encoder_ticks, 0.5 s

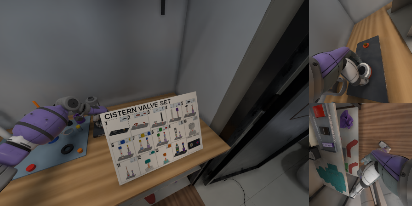R joints -22 30 -9 104 -101 43 -116, 140 -107 677, 11 99 -12, 17 -14 -97, 96, tips 15 -12 123, 21 106 124, 4 106 125, -13 107 122. L joints 52 53 -19 79 75 -64 -34, 548 379 860, 1 1 -100, -84 54 0, 47, tips 19 -14 124, 23 -77 125, 5 -75 125, -10 -43 56. Torso joints 440. Base. Head 9 37. Camera 169 13 1337, 79 12 -61, 15 -99 0
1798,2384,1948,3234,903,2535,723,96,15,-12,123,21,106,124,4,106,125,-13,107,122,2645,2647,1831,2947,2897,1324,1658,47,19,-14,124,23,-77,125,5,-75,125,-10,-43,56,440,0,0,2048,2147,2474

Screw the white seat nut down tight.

1798,2384,1948,3234,903,2535,723,96,15,-12,123,21,106,124,4,106,125,-13,107,122,2651,2644,1830,2938,2907,1316,1636,53,20,-10,124,23,-80,126,5,-78,125,-10,-43,56,440,0,0,2048,2147,2474
